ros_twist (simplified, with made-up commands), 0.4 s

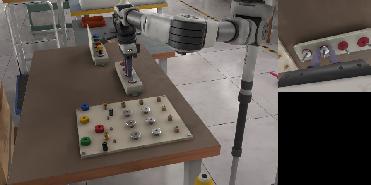R 635 -169 39, -1 1 -100, -2 -100 -1, 26. Base. Camera 862 936 527, -21 -86 -46, -97 25 -4

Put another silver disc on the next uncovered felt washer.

twist: {linear: {x: 0.000, y: 0.001, z: 0.006}, angular: {x: 0.00, y: 0.00, z: 0.00}}
gripper: {position: 0.041}
cmd_vel: {linear: {x: 0.000, y: 0.000}, angular: {z: 0.000}}
